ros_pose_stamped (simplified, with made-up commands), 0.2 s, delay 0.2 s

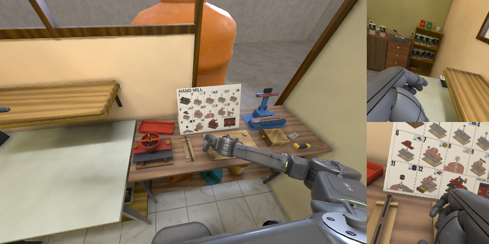R 502 -183 80, 16 40 -90, 93 -36 1, 24, tips 13 13 90, 14 65 91, 5 36 62, -8 34 55, -18 32 50. L 398 420 482, 79 25 -56, 30 -95 0, 81, tips 13 10 103, 18 -89 104, 3 -89 105, -11 -90 102, -24 -88 86. Base. Head -9 46. Camera 132 -12 668, 69 -10 -72, -15 -99 0
right_pose: {position: {x: 0.5018, y: -0.1831, z: 0.0800}, orientation: {x: -0.803, y: -0.552, z: -0.186, w: 0.122}}
right_gripper: {position: 0.0244}
right_thumb: {thumb_x: 0.0128, thumb_y: 0.0135, thumb_z: 0.0903}
right_index: {index_x: 0.0137, index_y: 0.0646, index_z: 0.0914}
right_middle: {middle_x: 0.0052, middle_y: 0.0364, middle_z: 0.0624}
right_ring: {ring_x: -0.0080, ring_y: 0.0338, ring_z: 0.0554}
right_little: {little_x: -0.0176, little_y: 0.0324, little_z: 0.0501}
left_pose: {position: {x: 0.3982, y: 0.4202, z: 0.4816}, orientation: {x: -0.873, y: -0.134, z: -0.464, w: 0.071}}
left_gripper: {position: 0.0806}
left_thumb: {thumb_x: 0.0126, thumb_y: 0.0103, thumb_z: 0.1033}
left_index: {index_x: 0.0178, index_y: -0.0890, index_z: 0.1043}
left_middle: {middle_x: 0.0033, middle_y: -0.0895, middle_z: 0.1053}
left_ring: {ring_x: -0.0106, ring_y: -0.0901, ring_z: 0.1021}
left_little: {little_x: -0.0236, little_y: -0.0879, little_z: 0.0857}
base: {forward: 0.0000, left: 0.0000, turn_left: 0.000}
head: {pan: -0.150, tilt: 0.799}

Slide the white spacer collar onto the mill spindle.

right_pose: {position: {x: 0.4891, y: -0.3034, z: 0.0496}, orientation: {x: -0.850, y: -0.463, z: -0.225, w: 0.116}}
right_gripper: {position: 0.0245}
right_thumb: {thumb_x: 0.0128, thumb_y: 0.0134, thumb_z: 0.0904}
right_middle: {middle_x: 0.0052, middle_y: 0.0364, middle_z: 0.0626}
right_little: {little_x: -0.0174, little_y: 0.0324, little_z: 0.0502}
left_pose: {position: {x: 0.3982, y: 0.4199, z: 0.4817}, orientation: {x: -0.873, y: -0.135, z: -0.464, w: 0.071}}
